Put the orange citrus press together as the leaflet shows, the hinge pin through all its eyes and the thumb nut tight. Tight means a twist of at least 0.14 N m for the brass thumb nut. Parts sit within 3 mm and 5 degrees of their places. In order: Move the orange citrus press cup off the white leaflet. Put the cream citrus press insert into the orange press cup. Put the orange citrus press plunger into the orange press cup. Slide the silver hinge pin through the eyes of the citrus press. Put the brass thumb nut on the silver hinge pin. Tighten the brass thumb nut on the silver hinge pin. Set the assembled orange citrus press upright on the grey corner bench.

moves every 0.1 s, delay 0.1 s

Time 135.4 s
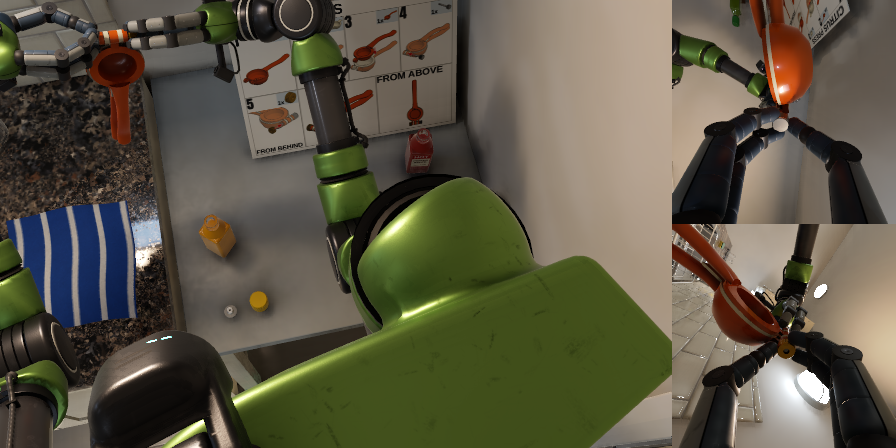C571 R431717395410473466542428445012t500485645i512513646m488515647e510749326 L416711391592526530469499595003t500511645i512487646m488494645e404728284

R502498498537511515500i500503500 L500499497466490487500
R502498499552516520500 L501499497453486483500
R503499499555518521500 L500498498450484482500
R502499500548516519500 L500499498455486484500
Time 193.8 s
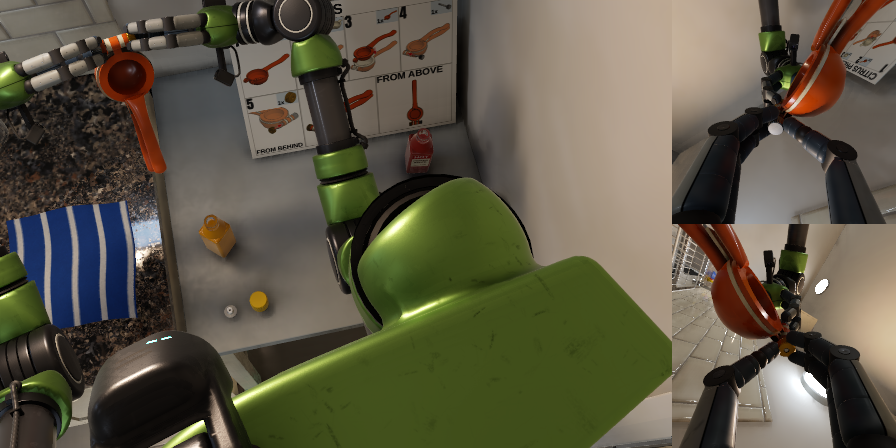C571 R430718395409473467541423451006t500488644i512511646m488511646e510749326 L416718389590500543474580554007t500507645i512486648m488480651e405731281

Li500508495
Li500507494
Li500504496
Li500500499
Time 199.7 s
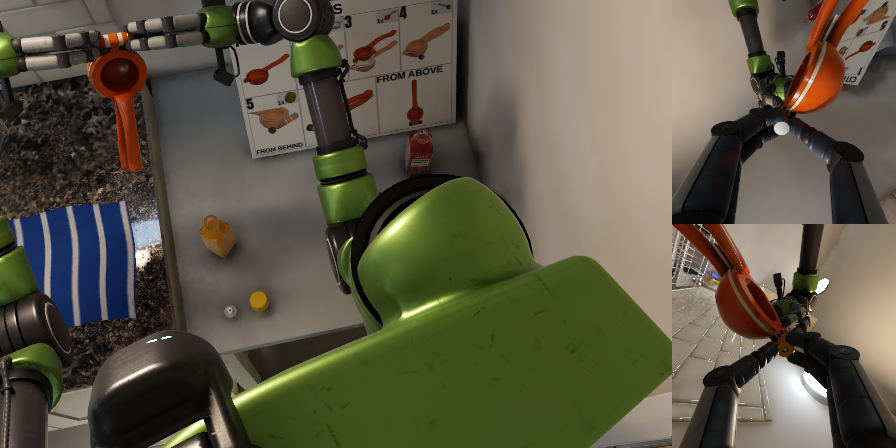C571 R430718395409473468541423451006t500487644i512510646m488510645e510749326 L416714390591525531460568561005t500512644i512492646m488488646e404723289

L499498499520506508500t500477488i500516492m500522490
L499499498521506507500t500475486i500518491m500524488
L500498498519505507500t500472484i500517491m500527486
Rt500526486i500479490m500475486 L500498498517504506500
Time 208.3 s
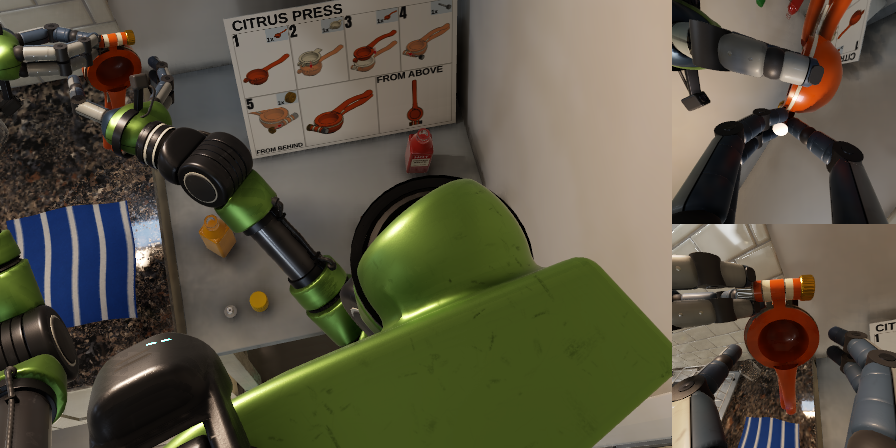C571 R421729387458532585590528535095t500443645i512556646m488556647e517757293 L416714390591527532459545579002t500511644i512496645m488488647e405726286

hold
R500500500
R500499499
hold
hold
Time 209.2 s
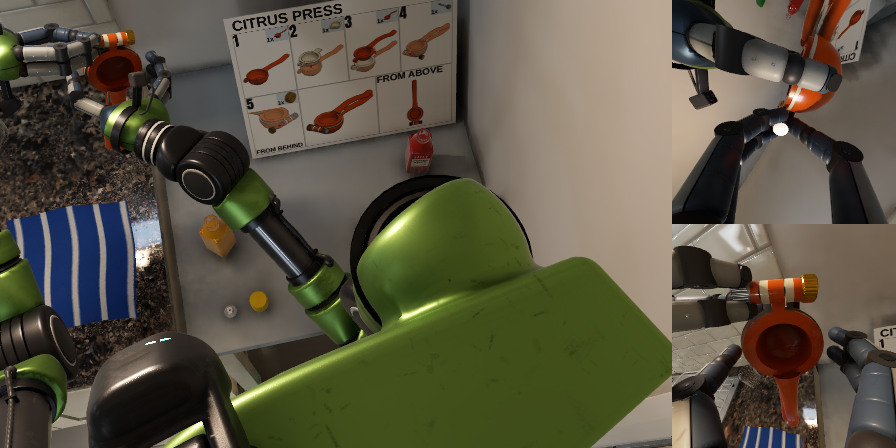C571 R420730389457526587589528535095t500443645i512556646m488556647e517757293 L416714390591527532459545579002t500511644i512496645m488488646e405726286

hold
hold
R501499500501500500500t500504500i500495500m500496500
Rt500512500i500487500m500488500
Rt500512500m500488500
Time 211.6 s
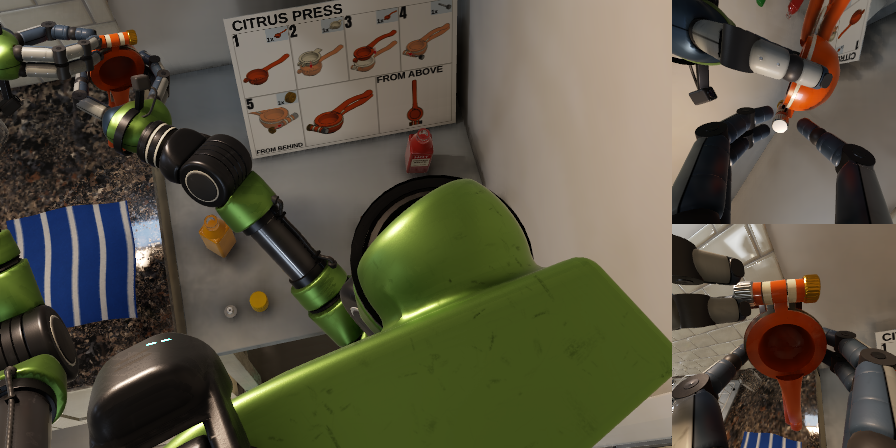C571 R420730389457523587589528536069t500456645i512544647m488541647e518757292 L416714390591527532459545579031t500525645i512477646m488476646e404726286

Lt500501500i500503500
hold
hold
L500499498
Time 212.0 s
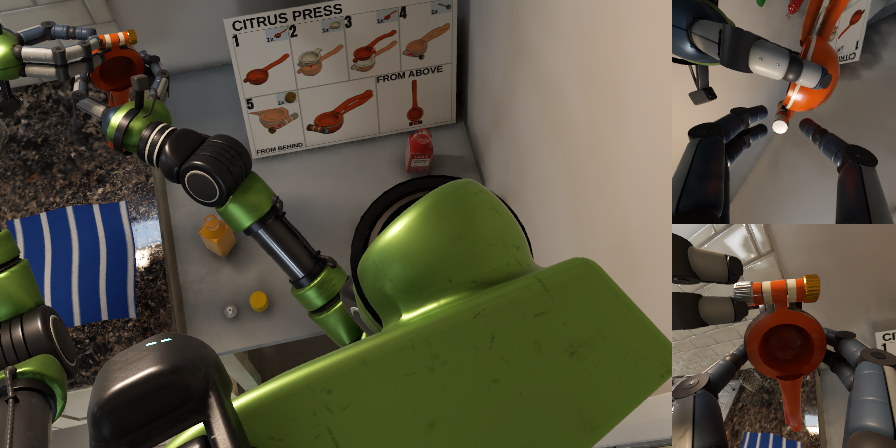C571 R420730389457523587589529536069t500456645i512544647m488541647e518757292 L416714390591527532459545579034t500526645i512475646m488475646e405726286

L498498497
L494497496
L488495494
R500499499501500499500 L479493491
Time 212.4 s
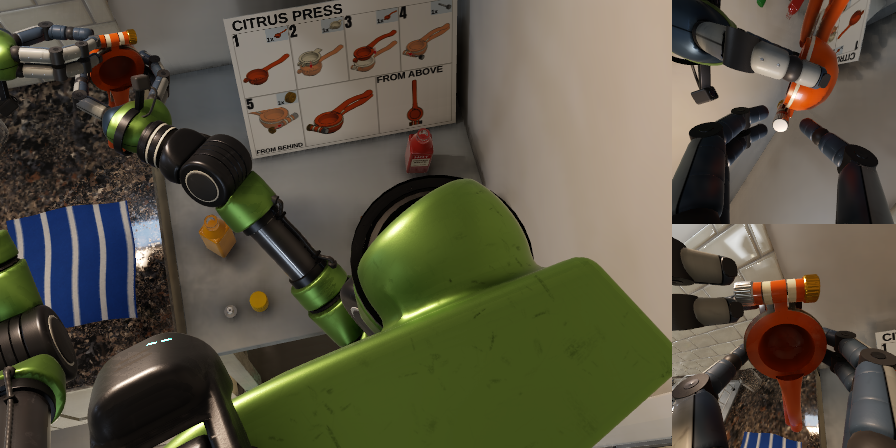C571 R420729389457523587589529536069t500456645i512544647m488541647e518757292 L414713390591527532459545579034t500526645i512475646m488475646e404726286

R501499500503500498500 L472491489
R501499501506501497500 L469490487500501500500
R503500502509501495500 L471490488
R504501503512501493500 L477492490
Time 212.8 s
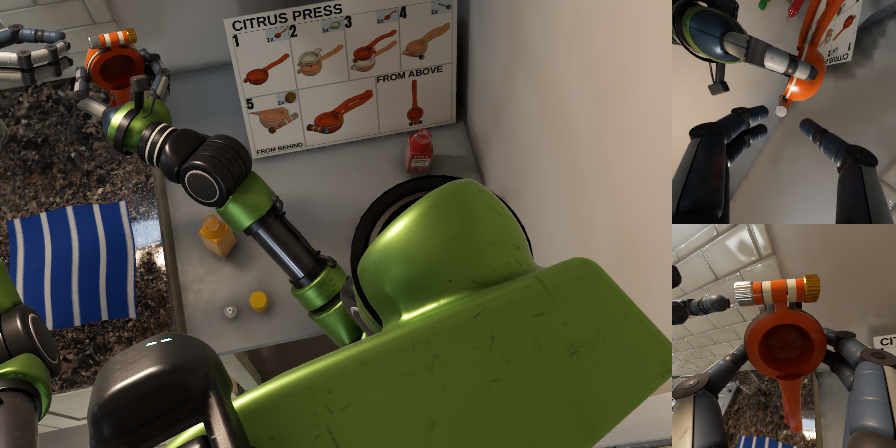C571 R420729389458520588589525537069t500456645i512544647m488541647e518757292 L405711386591527531459545579034t500526645i512475646m488475646e400724285

R505501505514501491500 L486494493
R505501506514501491500 L494496496
R505500505512501492500
R504500503509501494500
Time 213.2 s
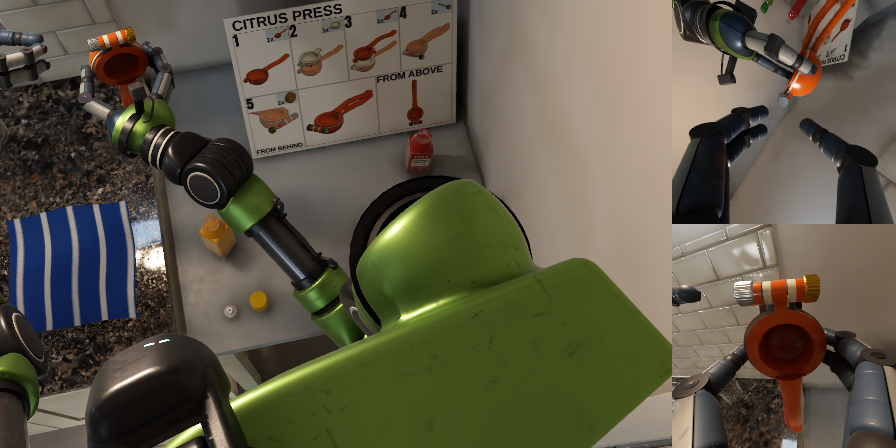C571 R422730392460510591592509539069t500456645i512544647m488541647e519757292 L400709384591527531460545580034t500526645i512475646m488475646e396722285

R505502500504501495500
R507505497497501496500
R511509493489501495500
R516515489482502493500
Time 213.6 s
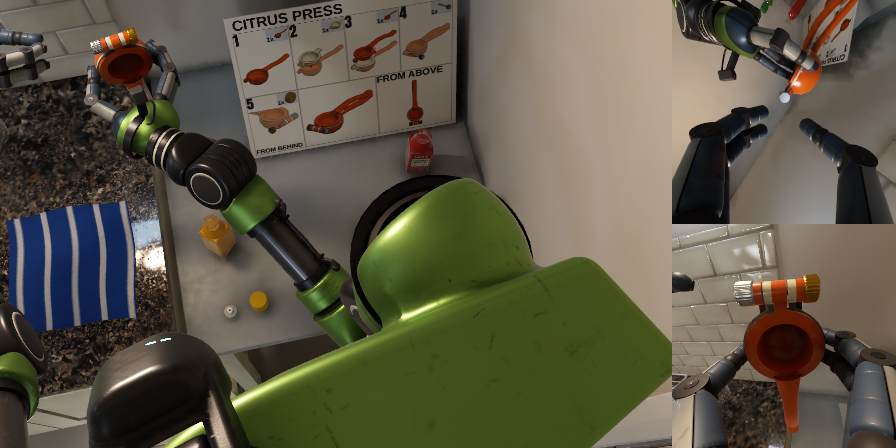C571 R423731392462508592592502538069t500456645i512544647m488541647e519757291 L400709385591527531460545579034t500526645i512475646m488475646e396722285

R521521487477502491500
R524527487473502489500
R525530487471503489500
R524533487471503489500
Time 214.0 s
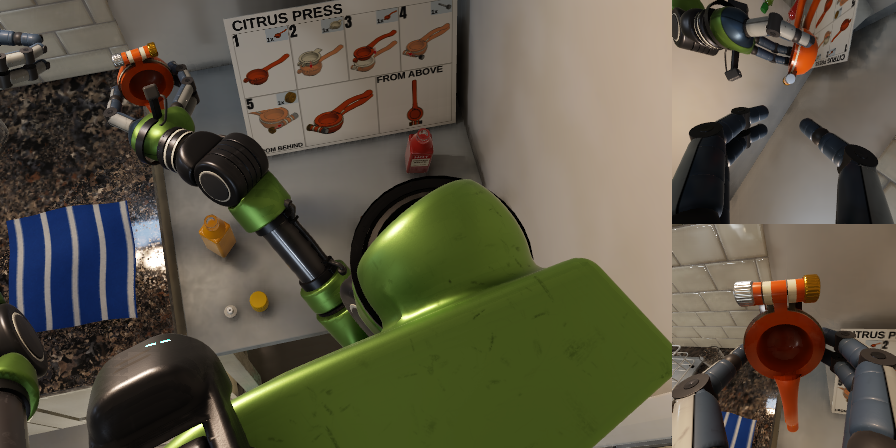C571 R431740388466539586593502536069t500456645i512544647m488541647e520757290 L400709384591527531460545580034t500526645i512475646m488475646e396722285

R523535487471503489500
R522537488471502489500
R522537489471502490500
R522539490470503490500
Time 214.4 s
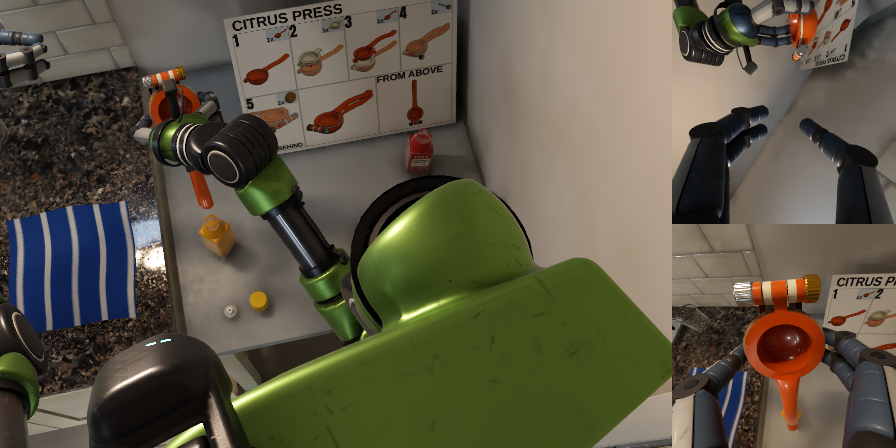C571 R438752384475567570595502532069t500456645i512544647m488541647e518757293 L400709385591527531460545579034t500526645i512475646m488475646e396722285

R521539491470503490500
R521541492471503490500
R521543494473502491500
R523546495476501492500
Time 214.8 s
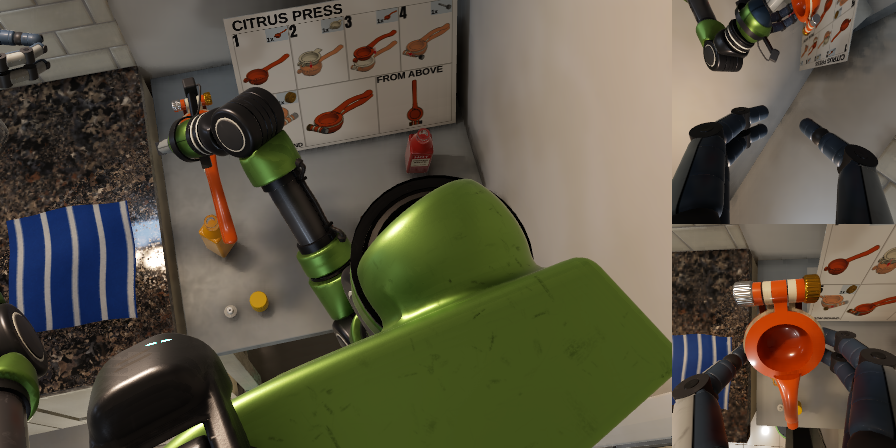C571 R445767381486590542596502529069t500456645i512544647m488541647e515756298 L400709385591527531460545579034t500526645i512475646m488475646e396722285

R524549497480501494500
R527553497484501495500
R528556498488500496500
R529557498491500497500
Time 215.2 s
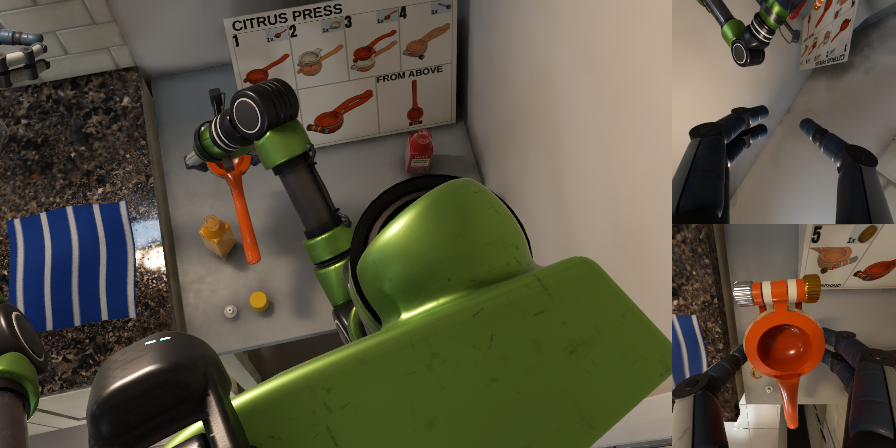C571 R455788379495599516596501527069t500456645i512544647m488541647e514756301 L400709385591527531460545579034t500526645i512475646m488475646e396722285

R529558498492500497500
R530558498492500497500 L500500498
R529556498492500497500
R527551498493500498500
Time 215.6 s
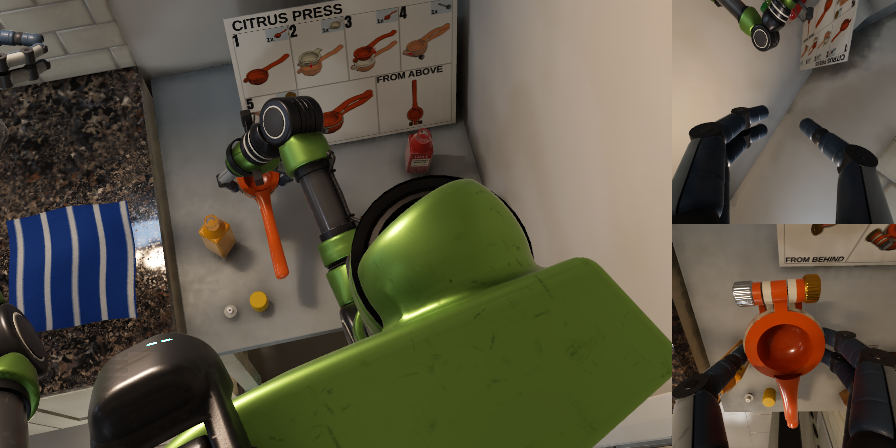C571 R466809379498600505596500527069t500456645i512544647m488541647e516756300 L400709385591527531460545579034t500526645i512475646m488475646e396722285

R522542498495500498500
R517531498496500499500
R511519498
hold
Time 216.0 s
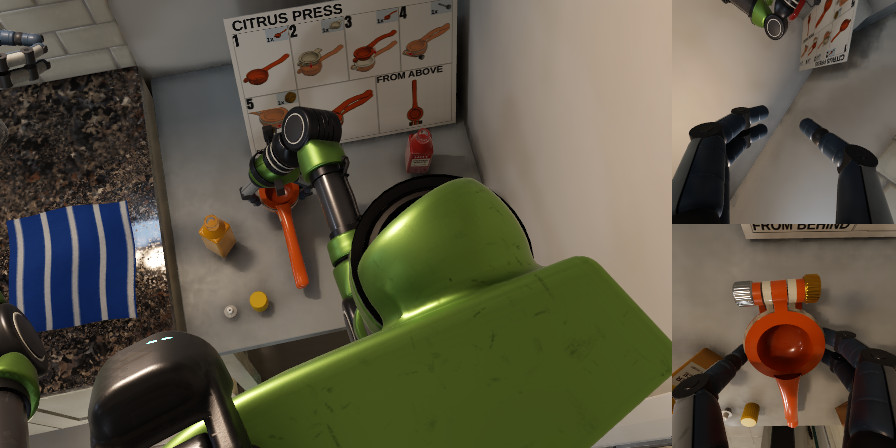C571 R473824378500600498596501527069t500456645i512544647m488541647e516756302 L400709385591527531460545579034t500526645i512475646m488475646e396722285

hold
R500498499500500499500
hold
hold
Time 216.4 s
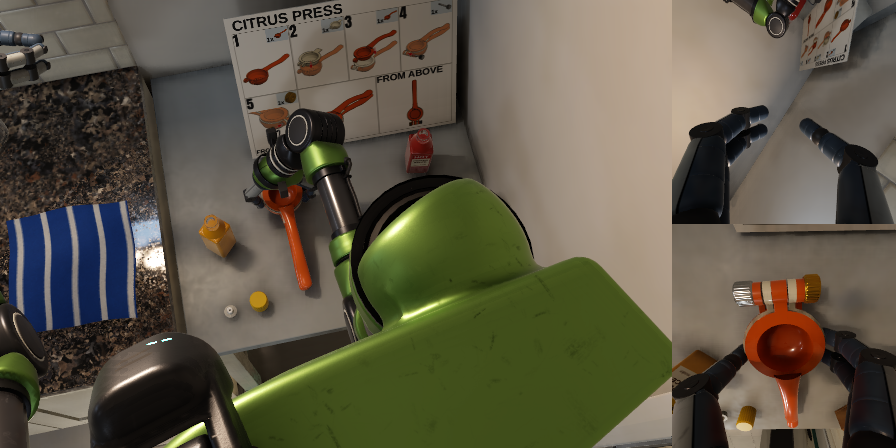C571 R474826378500600498596500527069t500456645i512544647m488541647e516756302 L400709385591527531460545579034t500526645i512475646m488475646e396722285

hold
hold
R500497499
hold
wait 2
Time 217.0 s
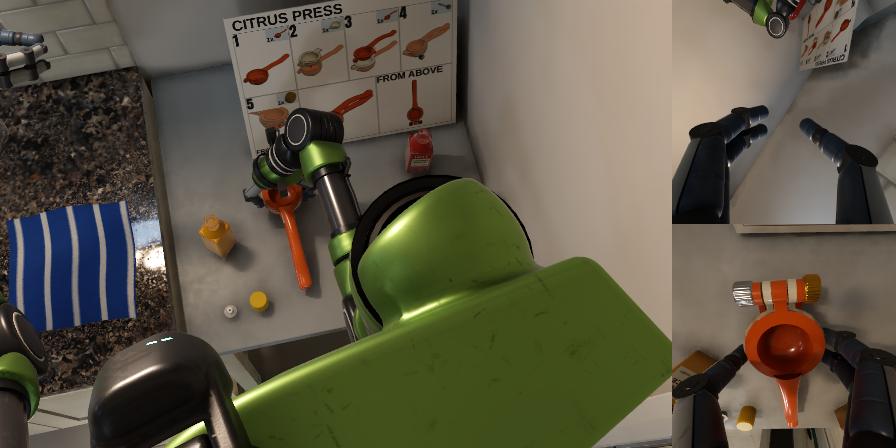C571 R474825378501600498596500527069t500456645i512544647m488541647e516756303 L400709385591527531460545579034t500526645i512475646m488475646e396722285

hold
R500499499
R500501499
R499503498500499499500
R499504498
R500504498500498499500
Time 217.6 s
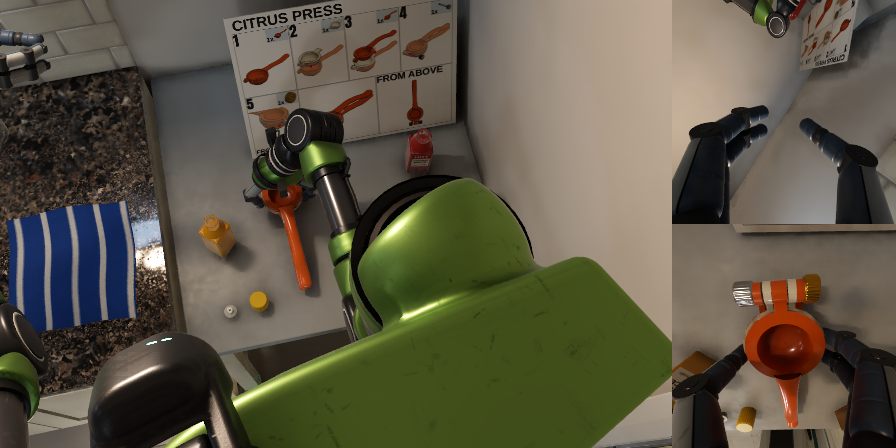C571 R474826378501600498596500527069t500456645i512544647m488541647e516756303 L400709385591527531460545579034t500526645i512475646m488475646e396722285

R500504498499499499500
R500505498499499499500
R500505499
R500504499
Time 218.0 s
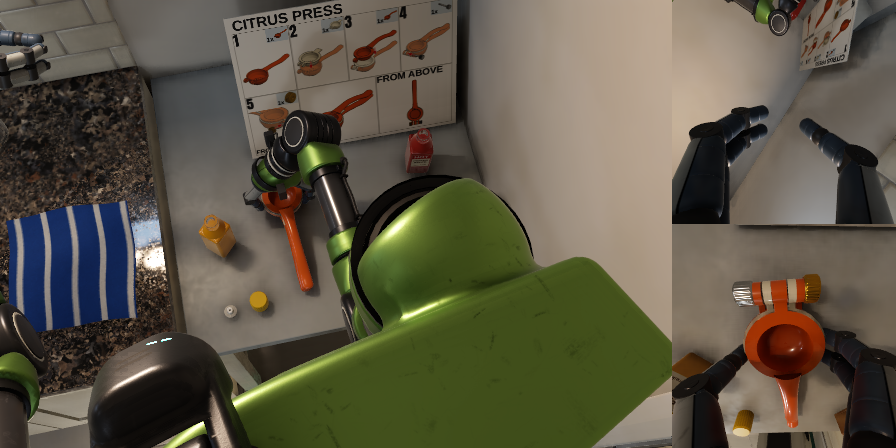C571 R474828378502600497596499529069t500456645i512544647m488541647e516756304 L400709385591527531460545579034t500526645i512475646m488475646e396722285

R500503499
hold
hold
hold
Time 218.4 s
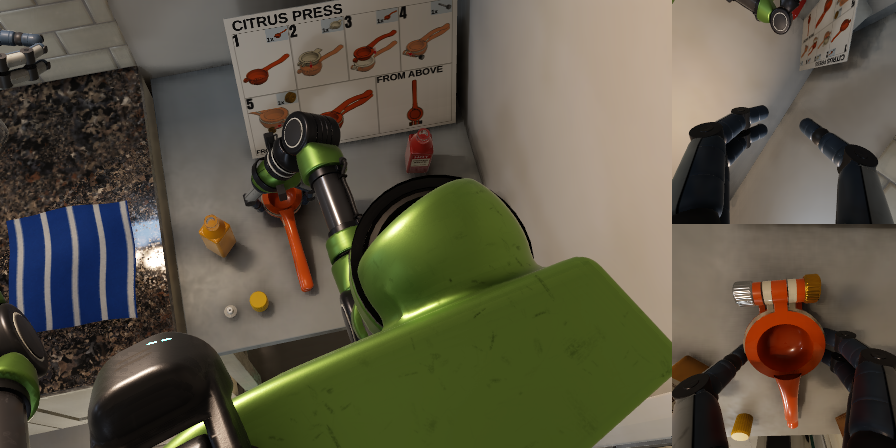C571 R474830378502600497596499529069t500456645i512544647m488541647e516756304 L400709385591527531460545579034t500526645i512475646m488475646e396722285

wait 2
Rt500524496i500478497m500481497
Rt500508500i500492500m500493500
Rt500499500i500501500m500501500
Rt500498500i500502500m500502500
Rt500497500i500503500m500503500
Rt500496500i500504500m500504500
Rt500489500i500511500m500512500
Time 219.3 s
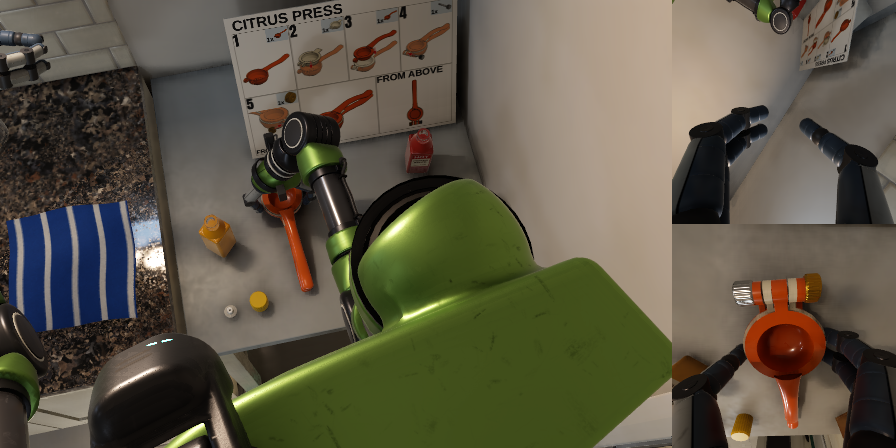C571 R474830378503600497596498529075t500454645i512547647m488544647e516756304 L400709385591527531460545579034t500526645i512475646m488475646e396722285

Rt500491500i500508500m500510500
Ri500505500
hold
hold
hold
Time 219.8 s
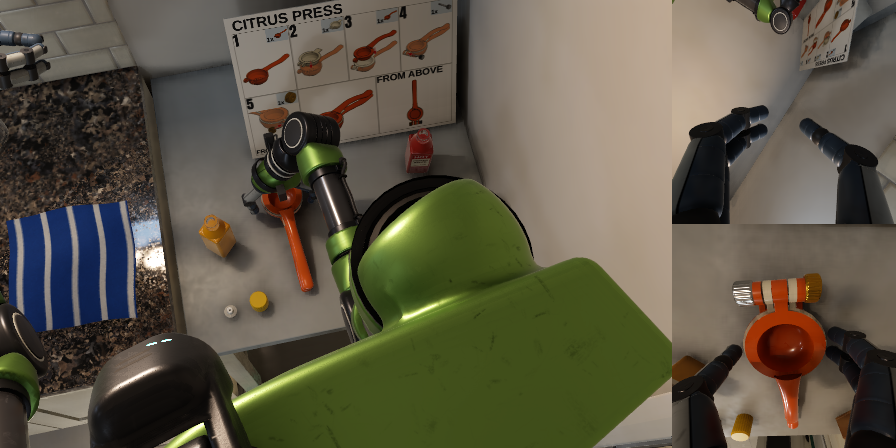C571 R474830378503600497596498529094t500444645i512555647m488554647e516756304 L400709385591527531460545579034t500526645i512475646m488475646e396722285

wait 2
R500498499
R500494499
R500489499
R501479499
R501469498
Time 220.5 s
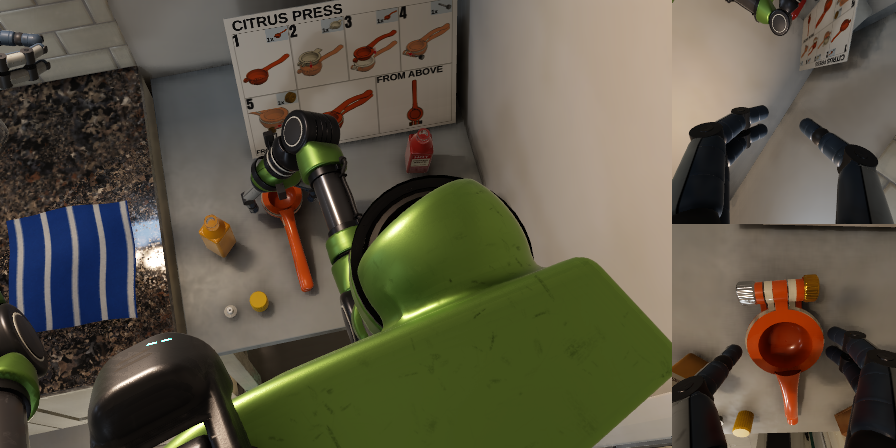C571 R473828378502600497596499529094t500444645i512555647m488554647e516756304 L400709385591527531460545579034t500526645i512475646m488475646e396722285

R500459498
R500456499
R500461499
R500471499
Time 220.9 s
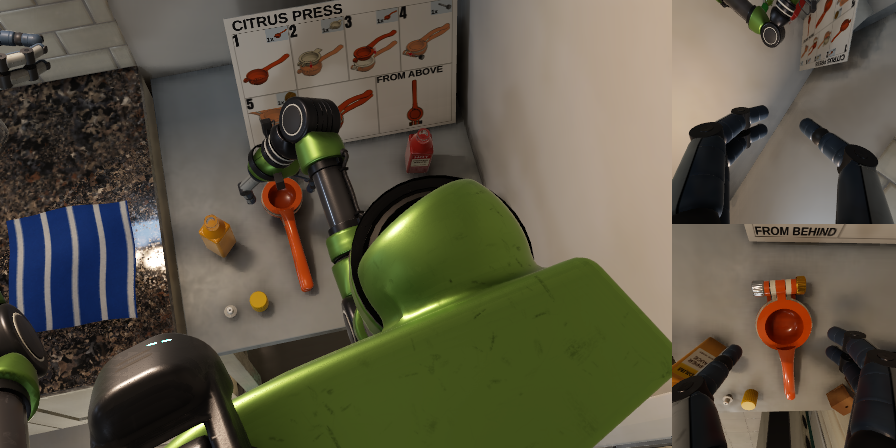C571 R474814378502600497596499529094t500444645i512555647m488555647e516756302 L400709384591527531460545580034t500526645i512475646m488475646e396722285

R500484499
R500493499
hold
hold
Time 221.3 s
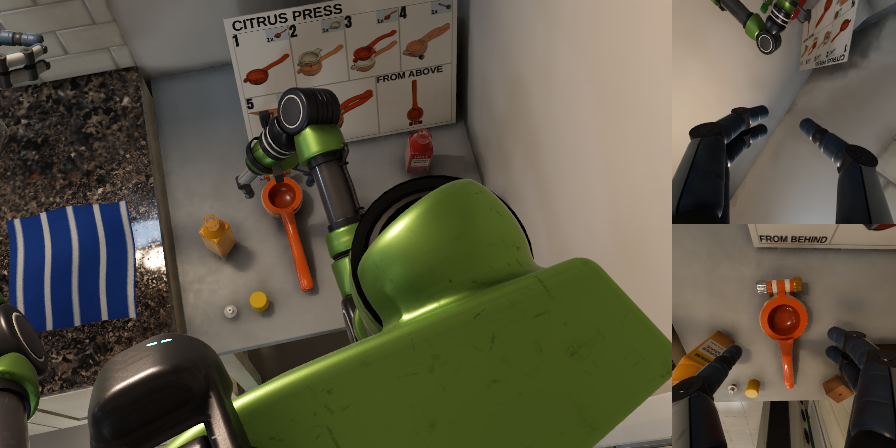C571 R473809378503600497596498529094t500444645i512555647m488555647e516756302 L400709385591527531460545579034t500526645i512475646m488475646e396722285

hold
hold
hold
R500500499
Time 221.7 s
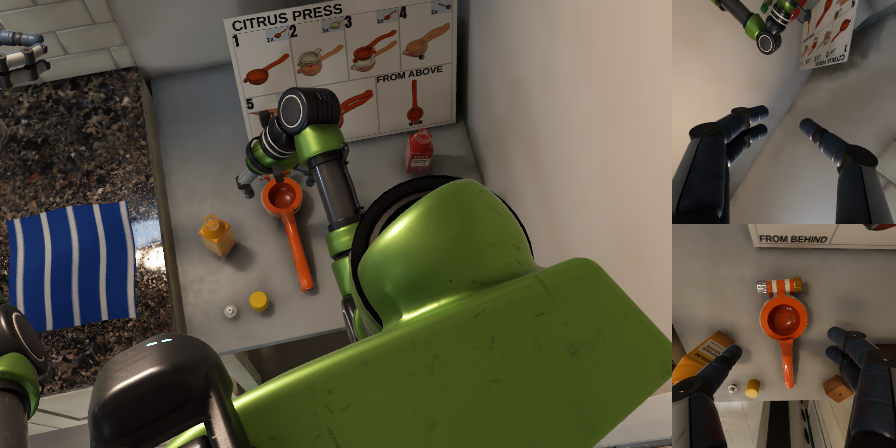C571 R474809378503600497596498529094t500444645i512555647m488555647e516756303 L400709385591527531460545579034t500526645i512475646m488475646e396722285

hold
hold
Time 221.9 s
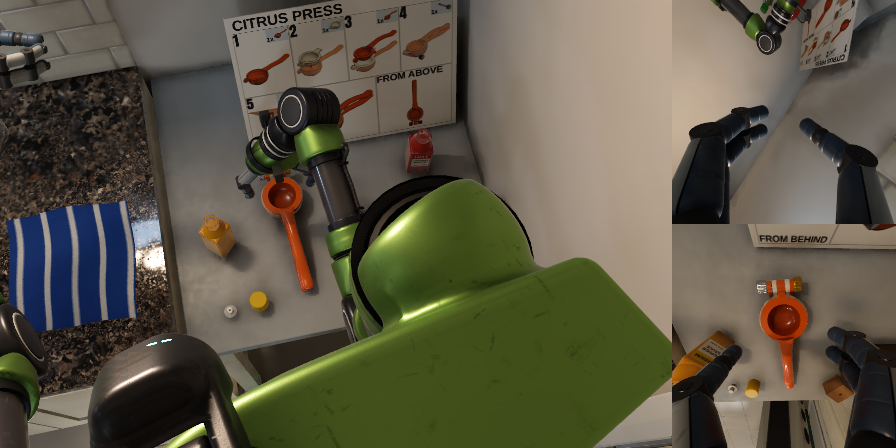C571 R473809378503600497596499529094t500444645i512555647m488555647e516756303 L400709385591527531460545579034t500526645i512475646m488475646e396722285

hold
hold
hold
hold
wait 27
done
